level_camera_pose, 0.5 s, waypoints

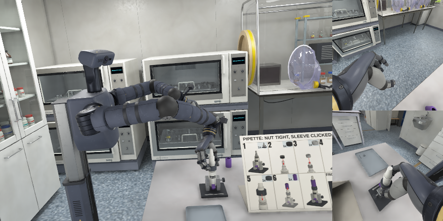R 159 524 987, 25 88 -40, -85 0 -53, 41, tips 15 17 125, 24 73 126, 6 74 125, -10 43 56, -22 42 51. L 175 412 1413, 54 82 -19, -33 0 -94, 32, tips 15 -14 125, 15 -79 126, 6 -44 74, -9 -41 66, -21 -39 59. Base. Camera 1554, -2 25 97, 100 8 0
R540631497525588460415500447041t500500500i500500500m500500500r500500500l500500500 L544603603554582481467500406032t500500500i500500500m500500500r500500500l500500500 B500500500

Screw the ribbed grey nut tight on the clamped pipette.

R540631496547588503505500400050t500498500i500506500m500505500r500500508l500498507 Ll500500499
